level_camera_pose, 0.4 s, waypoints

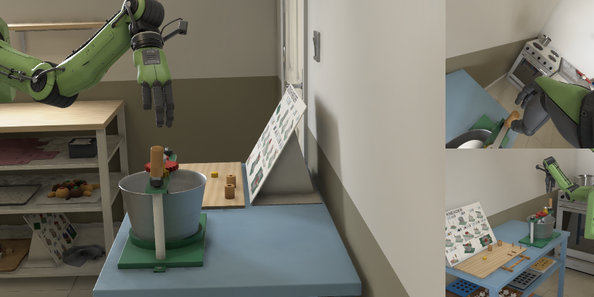R -130 251 1298, 0 99 12, 19 12 -97, 34, tips 14 23 124, 24 72 126, 6 71 125, -10 40 66. Base. Camera 571, -1 24 97, 100 3 0
R468563574500599512519512403034t500500500i500500500m500500500r500500500 B500500500

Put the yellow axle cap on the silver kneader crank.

R484563602501600499562499422035t501499501m500501500
